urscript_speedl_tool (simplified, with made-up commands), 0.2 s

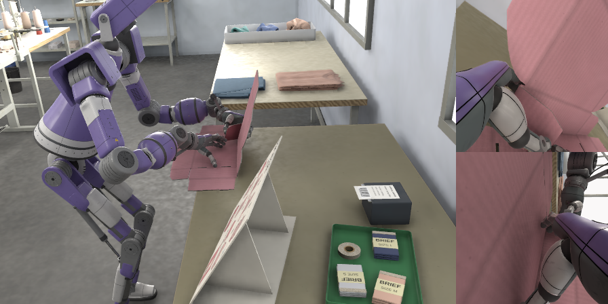R -68 777 1602, 77 64 -8, 14 -5 99, 96, tips 12 -37 105, 21 130 107, 4 131 108, -13 131 104. L -1 727 1726, -5 28 -96, -100 0 5, 68, tips 15 -2 123, 21 -87 125, 4 -84 125, -12 -84 121. Base. Camera 1579, -2 43 90, 100 5 0

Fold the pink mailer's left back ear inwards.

right: speedl(in_tool([0.000, 0.000, 0.000, 0.00, 0.00, 0.00]), a=5)
right: rq_move(0)
right: set_thumb([0.000, 0.000, 0.000])
right: set_index([0.000, 0.000, 0.000])
right: set_middle([0.000, 0.000, 0.000])
right: set_ring([0.000, 0.000, 0.000])
left: speedl(in_tool([0.000, 0.000, 0.000, 0.00, 0.00, 0.00]), a=5)
left: rq_move(0)
left: set_thumb([0.000, 0.046, 0.003])
left: set_index([0.007, -0.101, -0.023])
left: set_middle([-0.001, -0.058, 0.006])
left: set_ring([-0.001, -0.078, -0.003])
set_base([0.000, 0.000, 0.00])
